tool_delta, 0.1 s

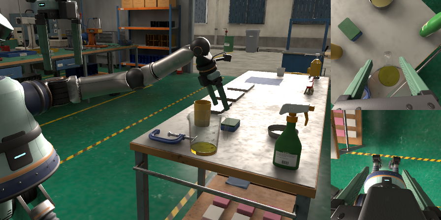R -242 98 678, 0 100 0, -50 0 -87, 80. L 202 302 998, 38 92 13, 37 -2 -93, 65. Camera 1297, 0 31 95, 100 0 0

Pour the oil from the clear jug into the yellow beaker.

R500500500500500500500 L510505505501499500500
